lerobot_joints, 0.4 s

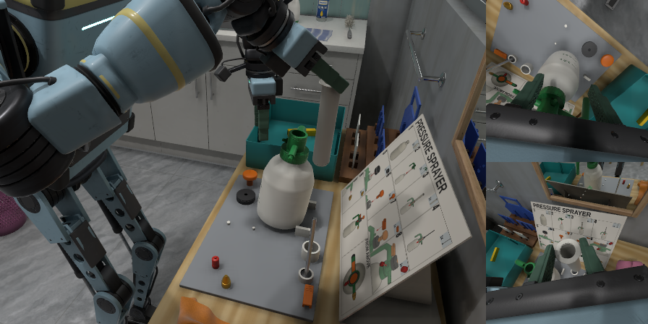R joints 101 40 -64 98 69 -67 -154, 615 -135 443, 66 42 -63, 53 -85 0, 40. L joints 114 18 -100 95 -84 77 -83, 470 21 254, 7 -7 -100, -35 93 -9, 72. Torso joints 489. Base. Camera 639 -709 651, -23 80 -55, 96 29 1
{"right_j1.pos": 101.2, "right_j2.pos": 39.8, "right_j3.pos": -63.9, "right_j4.pos": 98.5, "right_j5.pos": 69.1, "right_j6.pos": -67.4, "right_j7.pos": -154.3, "right_grip.pos": 36, "left_j1.pos": 114.3, "left_j2.pos": 17.6, "left_j3.pos": -100.4, "left_j4.pos": 95.0, "left_j5.pos": -84.1, "left_j6.pos": 76.9, "left_j7.pos": -82.5, "left_grip.pos": 65, "t1.pos": 488.6, "forward.pos": 0.0, "left.pos": 0.0, "turn_left.pos": 0.0}

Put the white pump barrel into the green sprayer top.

{"right_j1.pos": 101.0, "right_j2.pos": 39.9, "right_j3.pos": -64.0, "right_j4.pos": 98.7, "right_j5.pos": 68.9, "right_j6.pos": -67.3, "right_j7.pos": -154.2, "right_grip.pos": 24, "left_j1.pos": 114.2, "left_j2.pos": 16.9, "left_j3.pos": -100.5, "left_j4.pos": 94.1, "left_j5.pos": -83.5, "left_j6.pos": 77.7, "left_j7.pos": -82.9, "left_grip.pos": 65, "t1.pos": 489.6, "forward.pos": -0.5, "left.pos": -0.1, "turn_left.pos": 0.0}
